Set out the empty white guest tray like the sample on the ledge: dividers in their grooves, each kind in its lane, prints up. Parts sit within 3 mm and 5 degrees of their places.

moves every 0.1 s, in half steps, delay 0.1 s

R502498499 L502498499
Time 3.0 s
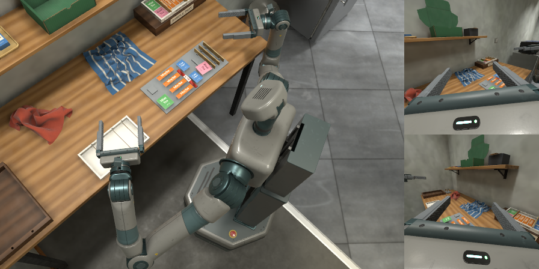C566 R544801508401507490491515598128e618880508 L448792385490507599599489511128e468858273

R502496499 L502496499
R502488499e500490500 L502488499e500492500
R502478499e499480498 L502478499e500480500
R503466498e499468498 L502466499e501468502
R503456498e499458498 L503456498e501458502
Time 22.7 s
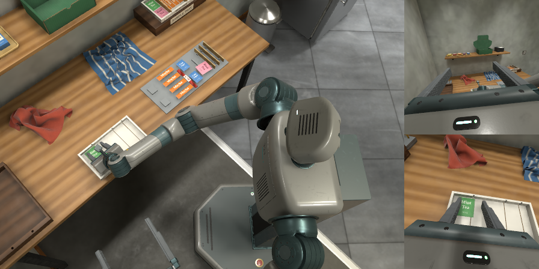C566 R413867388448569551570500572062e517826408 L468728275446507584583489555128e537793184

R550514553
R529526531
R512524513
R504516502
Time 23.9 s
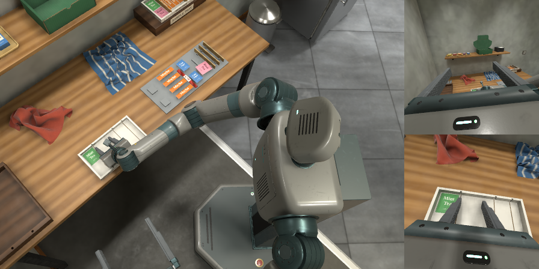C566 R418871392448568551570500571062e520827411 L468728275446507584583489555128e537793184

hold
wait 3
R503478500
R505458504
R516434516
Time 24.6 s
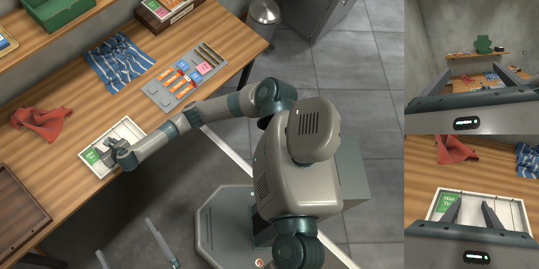C566 R418871392448569551570500571062e520827411 L468728275446507584583489555128e537793184

R532424531501500502500
R556422553502500503500
R577430573504500505540
R590442588505502504540
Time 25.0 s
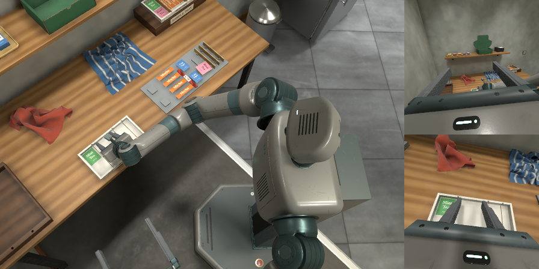C566 R423858397447568551570501572062e523826420 L468728275446507584583489555128e537793184

R601454595505502504540
R604466600506502505512e586496598
R607474600506500505500e594492600
R608478602506500505500
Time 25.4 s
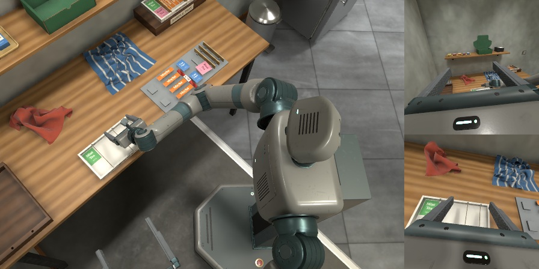C566 R438851411445565553570501571109e536825437 L468728275446507584583489555128e537794184

R608482602506502505500
R608486602506502505500
R607490600506502505500
R607492600506502505500
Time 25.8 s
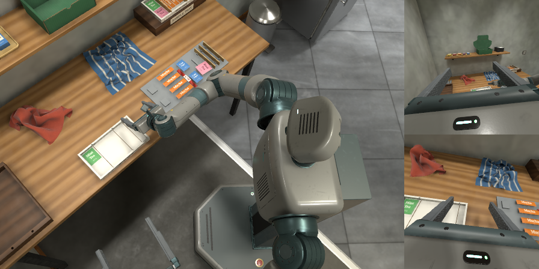C566 R455849427443562555570501571109e553820454 L468728275446507584583489555128e537794184

R609496599506502505500
R609500599506500505500
R609504599508500504500
R607506600508500504500
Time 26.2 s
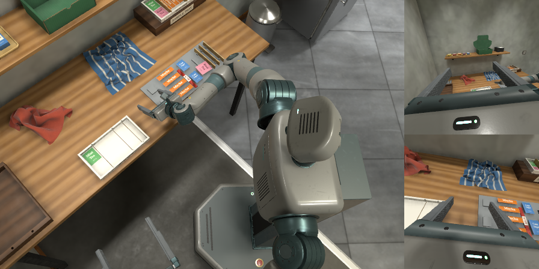C566 R472849443442558557570501571109e570808470 L468728275446507584583489555128e537794184

R606510599506502505500
R605516597505502504500
R602522594505502504500
R592530584505500504500
